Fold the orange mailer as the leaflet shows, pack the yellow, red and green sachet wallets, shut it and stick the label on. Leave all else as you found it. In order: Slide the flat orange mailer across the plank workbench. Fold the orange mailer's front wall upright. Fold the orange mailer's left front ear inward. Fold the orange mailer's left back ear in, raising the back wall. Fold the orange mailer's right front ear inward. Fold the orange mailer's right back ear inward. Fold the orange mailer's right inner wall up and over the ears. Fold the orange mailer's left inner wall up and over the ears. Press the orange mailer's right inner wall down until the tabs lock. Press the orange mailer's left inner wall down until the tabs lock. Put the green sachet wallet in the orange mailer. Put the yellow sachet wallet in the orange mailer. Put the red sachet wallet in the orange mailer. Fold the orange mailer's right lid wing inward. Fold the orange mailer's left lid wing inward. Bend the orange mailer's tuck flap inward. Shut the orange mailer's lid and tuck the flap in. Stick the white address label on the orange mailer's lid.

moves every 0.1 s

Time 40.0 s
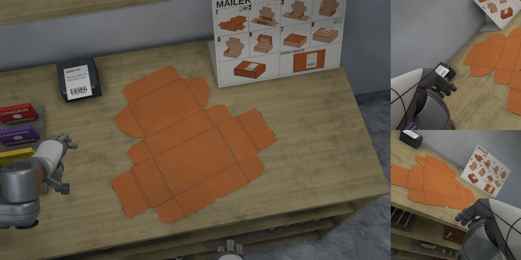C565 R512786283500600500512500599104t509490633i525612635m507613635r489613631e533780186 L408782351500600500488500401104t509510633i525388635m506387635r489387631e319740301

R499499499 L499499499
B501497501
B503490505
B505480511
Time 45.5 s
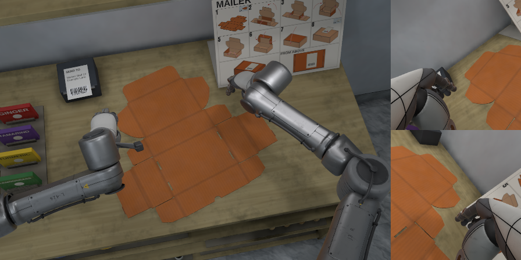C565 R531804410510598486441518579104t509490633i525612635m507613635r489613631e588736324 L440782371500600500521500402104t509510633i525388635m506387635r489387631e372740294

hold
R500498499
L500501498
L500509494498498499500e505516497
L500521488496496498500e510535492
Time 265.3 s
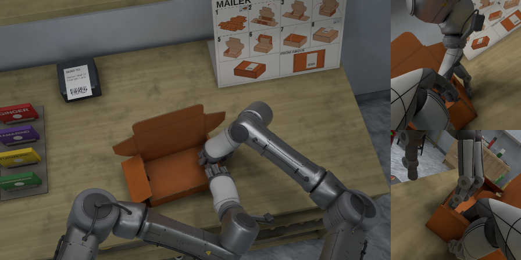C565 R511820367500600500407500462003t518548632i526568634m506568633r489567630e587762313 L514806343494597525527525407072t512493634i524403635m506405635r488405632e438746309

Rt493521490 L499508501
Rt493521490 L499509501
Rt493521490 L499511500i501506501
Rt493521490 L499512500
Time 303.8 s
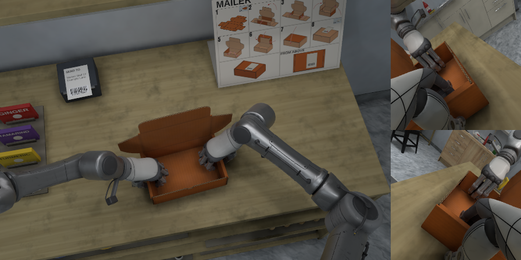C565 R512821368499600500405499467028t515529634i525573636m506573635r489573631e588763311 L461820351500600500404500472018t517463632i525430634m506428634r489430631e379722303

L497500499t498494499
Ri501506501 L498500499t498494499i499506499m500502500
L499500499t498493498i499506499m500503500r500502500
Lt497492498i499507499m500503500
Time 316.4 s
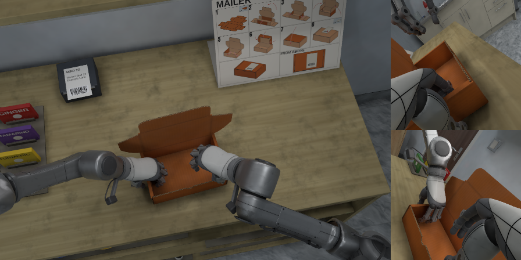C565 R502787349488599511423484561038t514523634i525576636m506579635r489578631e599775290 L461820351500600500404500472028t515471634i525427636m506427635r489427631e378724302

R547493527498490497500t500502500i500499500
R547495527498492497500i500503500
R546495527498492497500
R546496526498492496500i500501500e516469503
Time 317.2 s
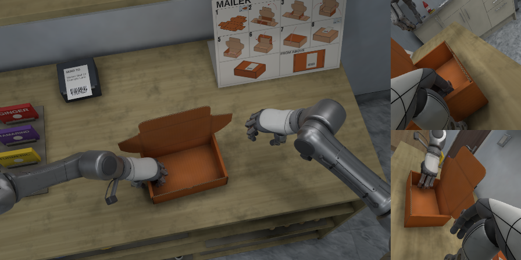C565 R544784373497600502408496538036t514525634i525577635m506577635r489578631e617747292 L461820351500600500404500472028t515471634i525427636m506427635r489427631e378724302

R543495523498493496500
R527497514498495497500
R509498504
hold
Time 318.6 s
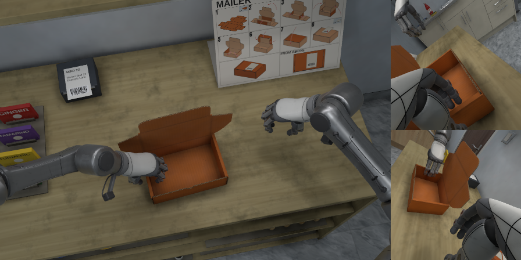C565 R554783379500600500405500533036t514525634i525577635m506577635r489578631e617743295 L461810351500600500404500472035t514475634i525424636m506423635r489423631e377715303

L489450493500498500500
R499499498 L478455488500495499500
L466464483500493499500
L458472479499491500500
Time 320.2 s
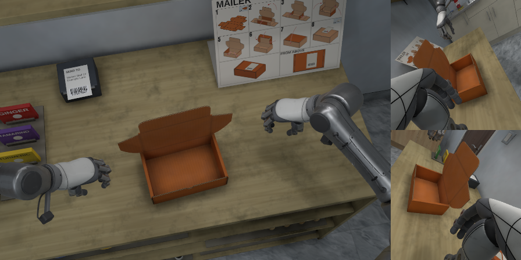C565 R554783378500600500405500533036t514525634i525577635m506577635r489578631e617743295 L429777335503600502415503447036t514475634i525423636m506423635r489422631e351684273

L523481524510496487500e495521502
L524474532513493483500e494527501
L520468541516488481500
L509464547518482481500
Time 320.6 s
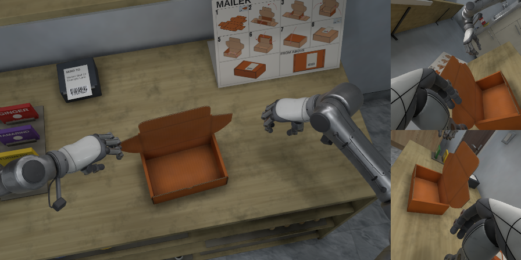C565 R554783379500600500405500533036t514525634i525577635m506577635r489578631e617743295 L439767350523595520424530442036t514475634i525423636m506423635r489422631e348693274

L492463551517477483500e488547493
L472468551515472485500e488551489
Re498502502 L450479546510467489500e488553484
L431492537504464493500e489553481
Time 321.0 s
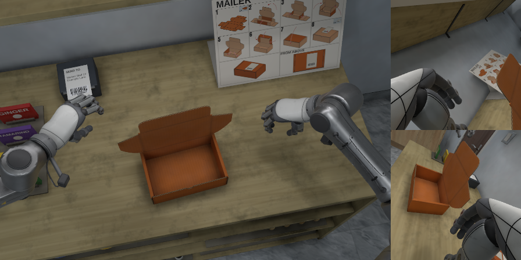C565 R554783379500600500405500533036t514525634i525577635m506577635r489578631e617743295 L430754372528584547459555428036t514475634i525423636m506423635r489422631e344710270

L418508523497464497500e490552477
L413524506490467500500e492552474
L415536489484471502500e493547471
L422543474479475503500e495539472
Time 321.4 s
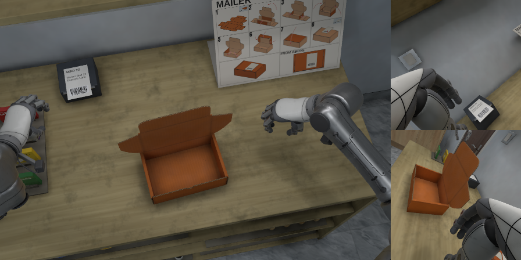C565 R554783379500600500405500533036t514525634i525577635m506577635r489578631e617743295 L391764375506591541501541409036t514475634i525423636m506423635r489422631e339729258

L434545463477481503500e496532473
L447541457477486502500e497527474
L459535457478491502500e499522479
L470528461481495501500e500517484
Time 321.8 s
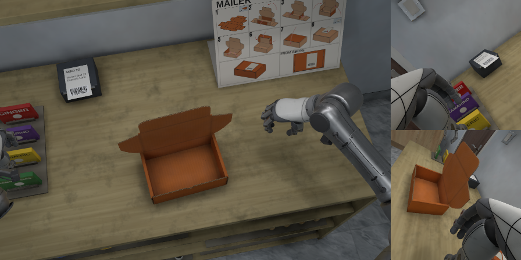C565 R554783378500600500405500533036t514525634i525577635m506577635r489578631e617743295 L370781358500599511517511402036t514475634i525423636m506423635r489422631e338740246

L480520469486497500500e500512488
L489511480491498500500e500507494
L495504491e501503500
Le501502502
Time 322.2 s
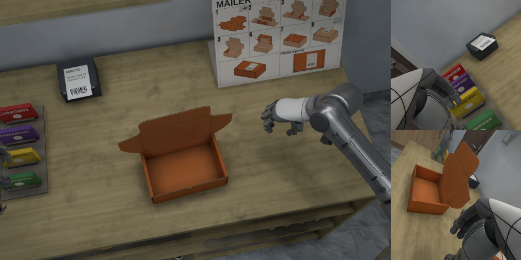C565 R554783379500600500405500533036t514525634i525577635m506577635r489578631e617743295 L366786350501600500519500402036t514475634i525423636m506423635r489422631e337743242

L500499498
hold
L500500499
L499513499
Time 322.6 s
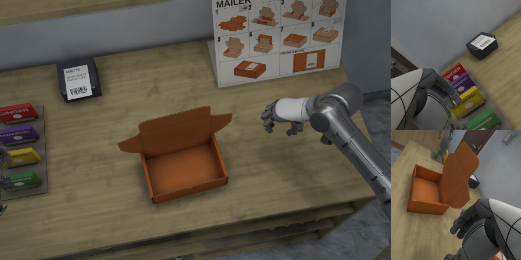C565 R554783379500600500405500533036t514525634i525577635m506577635r489578631e617743295 L366786350500600500519500402036t514475634i525423636m506423635r489422631e337743242

L499529499500500501500
L500537498
L500537498
L500532499500500500500
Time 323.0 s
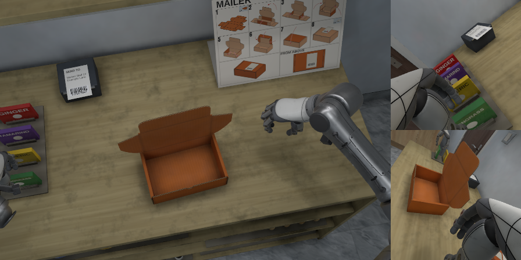C565 R554783379500600500405500533036t514525634i525577635m506577635r489578631e617743295 L365799350500600500519500402036t514475634i525423636m506423635r489422631e340751241

L500529498
L500518499
hold
L500499499
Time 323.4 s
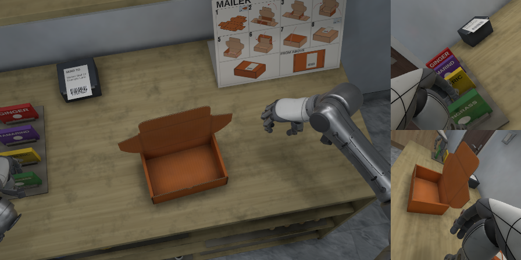C565 R554783379500600500405500533036t514525634i525577635m506577635r489578631e617743295 L365808350500600499519499402036t514475634i525423636m506423635r489422631e342755241

hold
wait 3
L500498498
hold
hold
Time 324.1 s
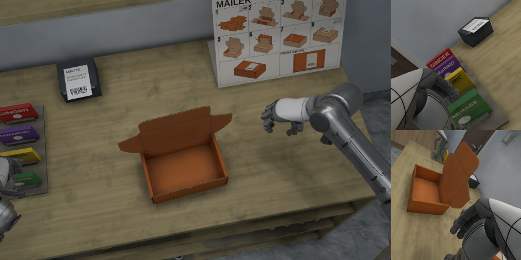C565 R554783379500600500405500533036t514525634i525577635m506577635r489578631e617743295 L366807350500600500519500402036t514475634i525423636m506423635r489422631e342755240

hold
Lt501496500i500504500m500503500r500502500
Lt501494500i500506500m500505500r500504500
Li500506500m500505500r500504500
Lt501496500i500506500m500505500r500504500
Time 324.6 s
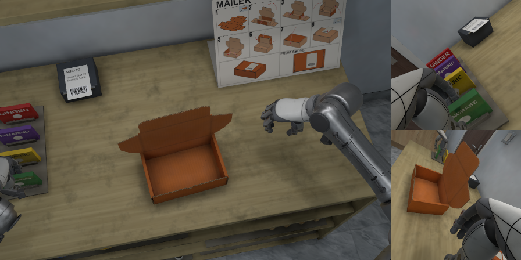C565 R554783379500600500405500533036t514525634i525577635m506577635r489578631e617743295 L366807350500600500519500402026t515470634i525429636m506427635r489425631e342755240

Lt501496500i500506500m500505500r500504500
Li500506500m500505500r500504500
Lt501497500i500507500m500505500r500504500
Lt501496500i500507499m500505500r500504500
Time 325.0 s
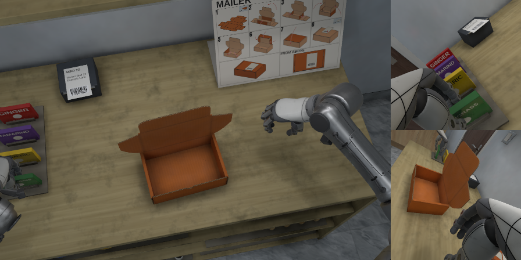C565 R554783379500600500405500533036t514525634i525577635m506577635r489578631e617743295 L366807350500600500519500402017t516467634i525435636m506432635r489430631e342755240

Li500507499m500505500r500504500
Lt500501500i500501499m500505500r500504500
Lm500505500r500504500
Lm500505500r500504500
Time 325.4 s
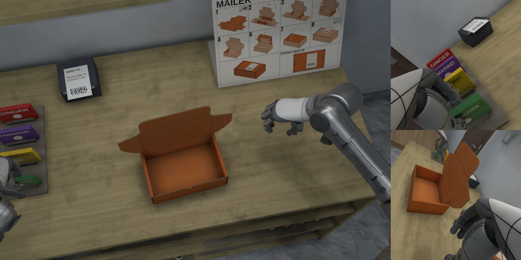C565 R554783379500600500405500533036t514525634i525577635m506577635r489578631e617743295 L366807350500600500519500402012t516467635i525439636m506438636r489435631e342755240

Lt501492498i499504499m500501499r500506500
Lt502485496i499507498m500501498r500508500
Lt502480494i498510497m500503497
Lt502481495m500505498r500503499
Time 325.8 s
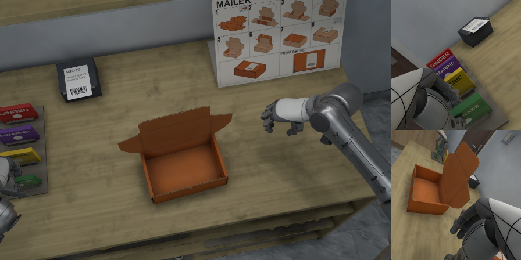C565 R554783379500600500405500533036t514525634i525577635m506577635r489578631e617743295 L366807350499600500519500402010t516466634i525440635m506439635r489440632e342755240

Lt502482494r500504498
Lt502482494m500504498
Lt502482494
Lt501482494
Lt501482494
Lt501482494
Lt501482494
Lt501483494
Lt501483494
Lt501483495
Lt501482495
Lt501482495m500503499
Lt501482495
L500489498t501482495
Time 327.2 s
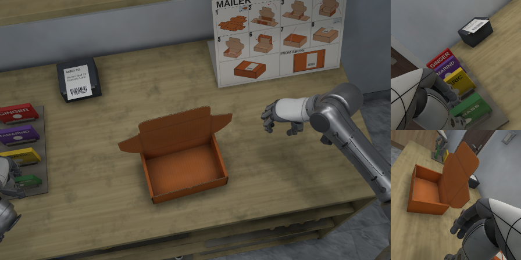C565 R554783379500600500405500533036t514525634i525577635m506577635r489578631e617743295 L366807350500600500519500402010t516465634i525440635m507439635r489440632e342755240

L500476499t501483494
L500461499t501483494
L501452499t501483494
L505448498t501483495i499510496e492472509
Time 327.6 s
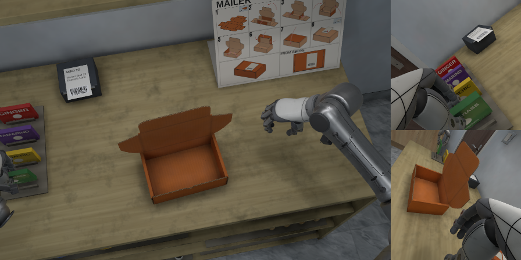C565 R554783379500600500405500533036t514525634i525577635m506577635r489578631e617743295 L366793350499600500519500402009t516465634i525439636m507439635r489440632e339748241

L512451497t501483495
L527465495500499500500t501483495
L543484492501498500500t501483494
L553497490501497500500t501483494
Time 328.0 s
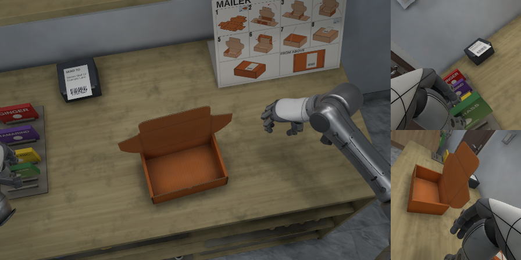C565 R554783378500600500405500533036t514525634i525577635m506577635r489578631e617743295 L374779348499600500520501402009t516465634i525440635m507439635r489440632e338743245

L554501489501497500500t501483495
L554502489500498500500t501483495r500505498
L554501490500498500500t501483495
L555501491502498501500t501483495e524519531
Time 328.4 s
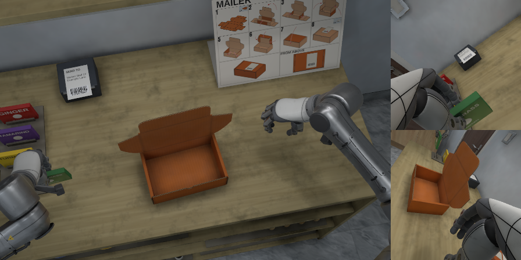C565 R554783379500600500405500533036t514525634i525577635m506577635r489578631e617743295 L399780344499600502525502403009t516465634i525440635m507439635r489441632e346752255

L555502491503498501500t501483495e527519531
L555502492505498501500t501483495e531521531
L555502494507499502500t501483495
L555503496510500503500t501483495
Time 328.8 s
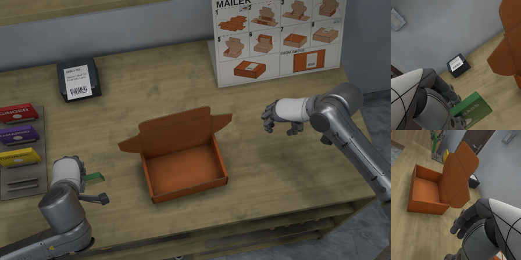C565 R554783379500600500405500533036t514525634i525577635m506577635r489578631e617743295 L422781341496599510527510404009t516465634i525440635m507439635r489441632e358761268

L555503498512500503500t501483495
L554503499513500503500t501483495e542518526
L554504499513500504500t501483494e543514526
L553506504512500503500t501483494e544511525
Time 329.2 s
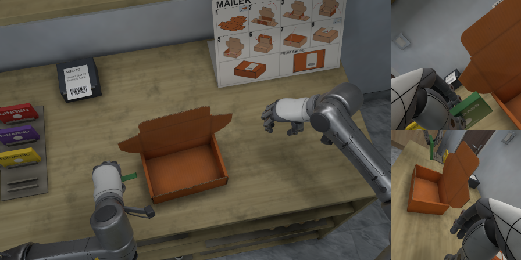C565 R554783379500600500405500533036t514525634i525577635m506577635r489578631e617743295 L445782342491596528527529408009t516465634i525440635m507439635r489441632e376769280

L550509510511501503500t501483495e544509522
L548511514510501503500t501483495e543507519
L548511515510500502500t501483495e543505517
L548511514510500502500t501483495m499502499e544504515
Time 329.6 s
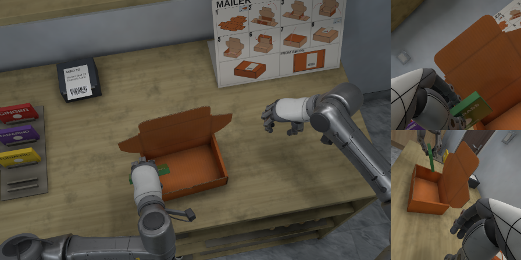C565 R554783379500600500405500533036t514525634i525577635m506577635r489578631e617743295 L466786348487590542525544414009t516465634i525440635m507439635r489441632e395772288

L548511514510501502500t501483495e544503513
L543515515509501502500t501483495i498510496e540502510
L535521517508501502500t501483495e534502506
L520527518507501501500t501483495e521504501
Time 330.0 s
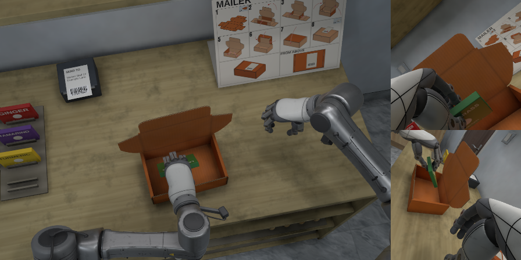C565 R554783379500600500405500533036t514525634i525577635m506577635r489578631e617743295 L483791355483584552523555420009t516465634i525440635m506439635r489441632e413773293

L505532517505501500500t501483495e509505497
L496533515503500500500t501483494e502506495
L493531513502500500500t501483495e501506495
L494526509t501483495r500505497e501506496
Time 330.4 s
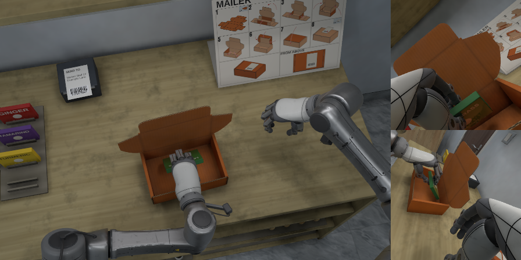C565 R554783379500600500405500533036t514525634i525577635m506577635r489578631e617743295 L486806363482579559522561424009t516465634i525440635m506439635r489441632e416776291

L496521505t501483495e501504496
L497512502t501483495m500502500
L498504500t501483495r500503498
Lt501483495
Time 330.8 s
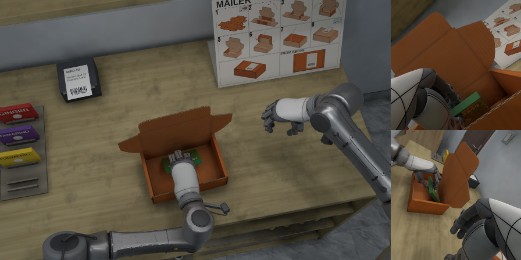C565 R554783379500600500405500533036t514525634i525577635m506577635r489578631e617743295 L486812364482579559522561424010t516466634i525440635m506439635r489441631e416777290

Lt501483495
Lt501485496i498509497r500502499
Lt500494499i499504499m500501500r500501500
Lt500501500i500499500m500499500r500500501
Lr500499500
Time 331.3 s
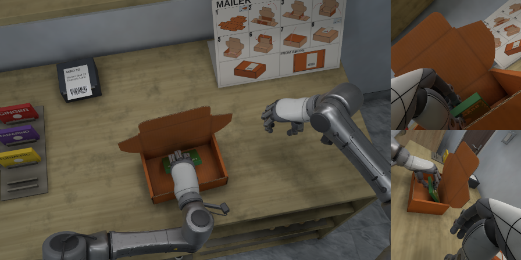C565 R554783379500600500405500533036t514525634i525577635m506577635r489578631e617743295 L485812364482579558522561424011t516467635i525440636m506439636r489440631e416777290

Li500499500m500499500
Lt500500499i500499500m500499500r500499499
Lt500502500i500497500m500497500r500497500
L499499499501500500500t499505500i500492500m500493500r500492500
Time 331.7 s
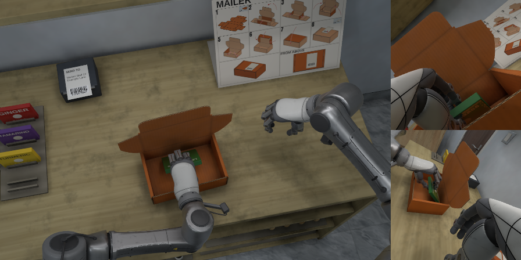C565 R554783379500600500405500533036t514525634i525577635m506577635r489578631e617743295 L485812365482579558522561424016t515469634i525437635m506436636r489438631e416777290

Lt499507500i500489500m500489500r500490500
Lt499508500i500488500m500488500r500489500
Lr500491501
hold
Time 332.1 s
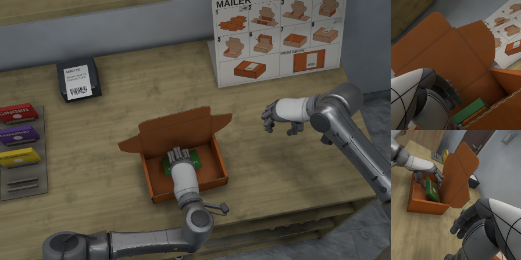C565 R554783379500600500405500533036t514525634i525577635m506577635r489578631e617743295 L485812365482579559522562424037t514477634i525424635m506424636r489425631e416777290

hold
Lr500499500
hold
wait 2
L500501499494500498500
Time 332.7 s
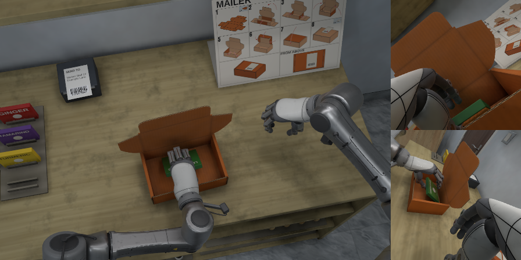C565 R554783379500600500405500533036t514525634i525577635m506577635r489578631e617743295 L485812365482579559522562424039t514478635i525423635m506423636r489423631e416777290

L501503500488500497500
L501505499484500496500
L501506498483500495500
L501506495483500495500e500498502
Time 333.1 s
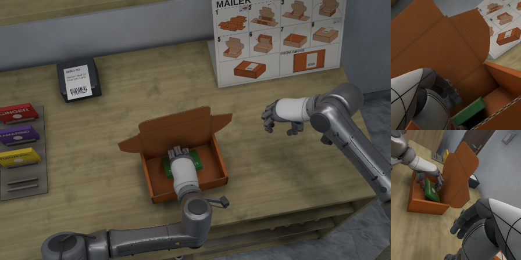C565 R554783379500600500405500533036t514525634i525577635m506577635r489578631e617743295 L486815364487590541525543413039t514478635i525423635m506423636r489423631e416777290

L501507493483500495500e501498503
L502506490484500495500e502499501
L503504488484500495500
L502497490487500496500t501496499m501502499
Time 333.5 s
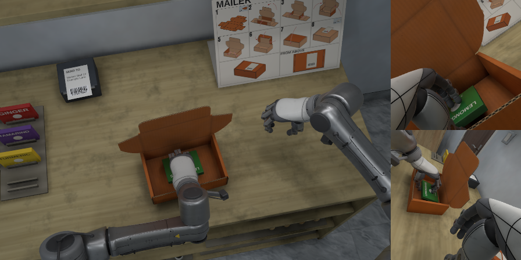C565 R554783379500600500405500533036t514525634i525577635m506577635r489578631e617743295 L487818360494598519527520406044t513481635i525422636m506420636r489423631e416777290

L501487494491500497500t501490499i499504500m500504499
L500471497497500499500t501497500i499500500m500501500
L500458498503500501500e501487512
L500451498506500502500e501483514
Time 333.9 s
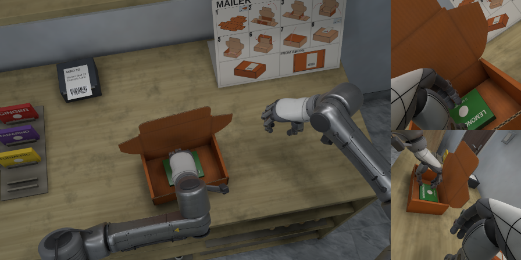C565 R554783379500600500405500533036t514525634i525577635m506577635r489578631e617743295 L488807358496599513527514405035t514474634i524424635m506423635r489423631e416774292

L500451498507500503500e502483514
L500465499e503487510
L499485499
hold
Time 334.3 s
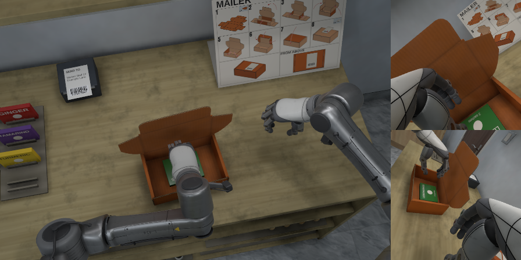C565 R554783379500600500405500533036t514525634i525577635m506577635r489578631e617743295 L488794358494598519527520406035t514475634i524423635m506423636r489423631e416769296

hold
L499499499501500500500
hold
L493496495502500500500
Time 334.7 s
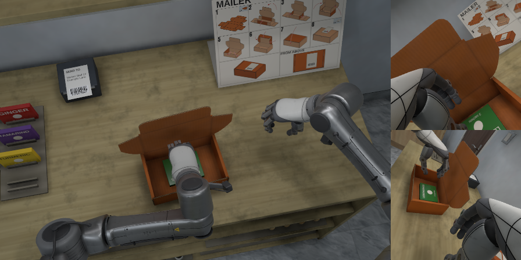C565 R554783379500600500405500533036t514525634i525577635m506577635r489578631e617743295 L488794358494598520527521406035t514475634i524423635m506423636r489423631e416770296

L476490485505500501500
L460485476509500502500e462504490
L454483472510500503500e456501488
L453484473509500503500e456499486
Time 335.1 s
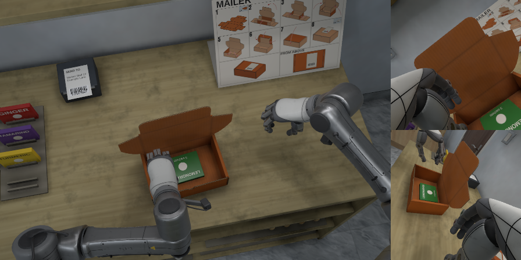C565 R554783379500600500405500533036t514525634i525577635m506577635r489578631e617743295 L472787349491594532526533409035t514475634i524423635m506423636r489423631e402771292

L452484477506499503500e456497484
L450487481e455495482
L447490487496500500500e453492480
L445493493491500498500e452489478
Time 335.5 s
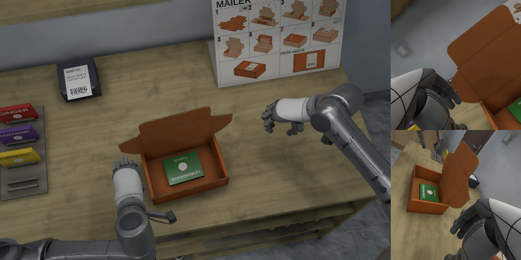C565 R554783379499600500405500533036t514525634i525577635m506577635r489578631e617743295 L451783342490594532525533409035t514475634i524423635m506423636r489423631e383769284

L444494497488499497500e454486477
L444494499486499496500e456482476
L445495499486500496500e458480475
L445495502488500497500e460477474
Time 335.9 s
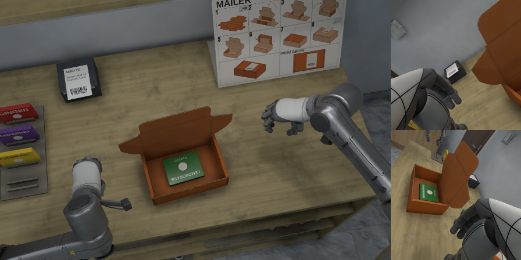C565 R554783379500600500405500533036t514525634i525577635m506577635r489578631e617743295 L428781342496599513527514405035t514475634i524423635m506423636r489423631e363762273

L445496506490501498500
L446496510492501498500
L447497515495501498500
L448497519498502499500
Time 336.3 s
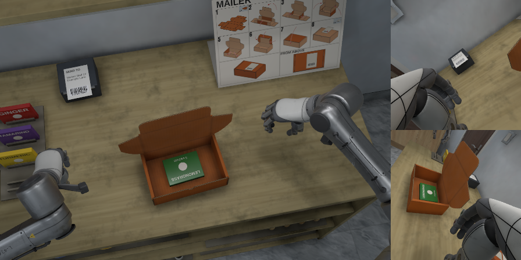C565 R554783379500600500405500533036t514525634i525577635m506577635r489578631e617743295 L406780347499600502525502403035t514475634i524423635m506423636r489423631e350753263

L449498522499502500500
L450499523499502500500
L451499523500502500500e489484492
L451498523501502500500
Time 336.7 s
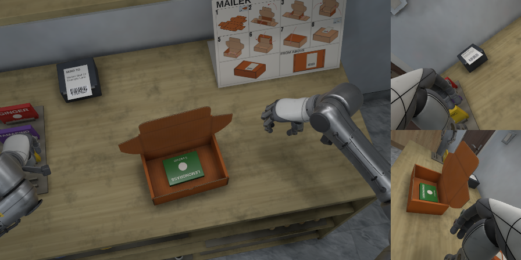C565 R554783379500600500405500533036t514525634i525577635m506577635r489578631e617743295 L388780355499600500522500403035t514475634i524423635m506423636r489423631e344745257

L451498524501502500500
L452501523500503500500
L455506522
L463514518500502501500
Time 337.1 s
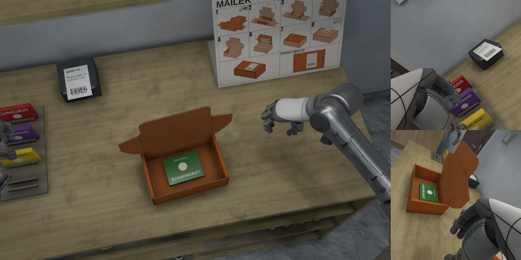C565 R554783379500600500405500533036t514525634i525577635m506577635r489578631e617743295 L366782366500600499519499402035t514475634i524423635m506423636r489423631e342741257

L479527510
L492530503501500501500
L499520499
hold
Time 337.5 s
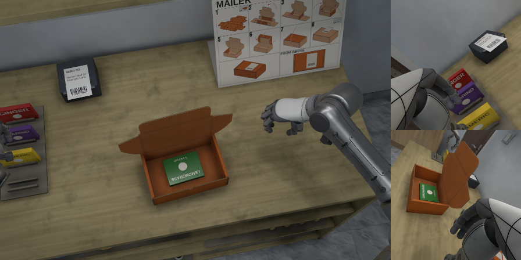C565 R554783379500600500405500533036t514525634i525577635m506577635r489578631e617743295 L362791368500600499518499402035t514475634i524423635m506423636r489423631e343745257

hold
hold
hold
L500512499500499500500
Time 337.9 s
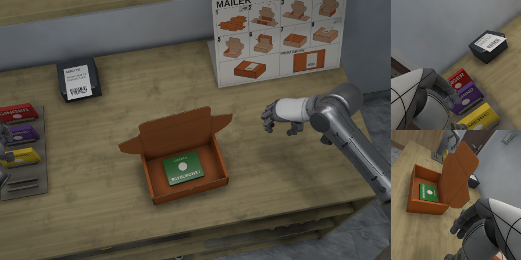C565 R554783379500600500405500533036t514525634i525577635m506577635r489578631e617743295 L362791368499600500518500402035t514475634i524423635m506423636r489423631e343745257

L500525499
L500529498500499500500
L500525498
L500521499e505510501
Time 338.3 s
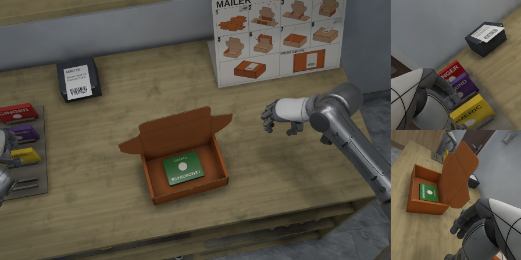C565 R554783379500600500405500533036t514525634i525577635m506577635r489578631e617743295 L362802368499600499519499402035t514475634i524423635m506423636r489423631e346751257

L500520499e505508502
L500512499
hold
L500499499
hold
